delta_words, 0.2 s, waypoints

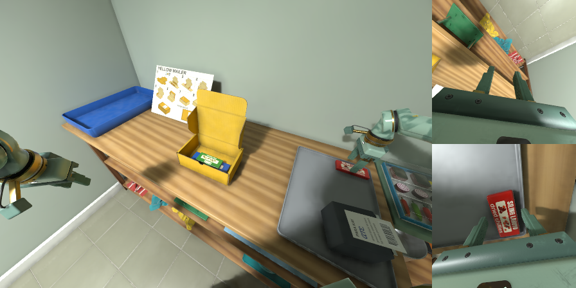R 578 470 393, 0 100 0, 48 0 88, 70. L -404 363 231, -5 94 33, -99 1 -15, 40. Base. Head -13 42. Camera 518, 0 68 74, 100 0 0

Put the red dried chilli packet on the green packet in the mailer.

R down 21 near 1 tipaway 0 L right 0 B500500500
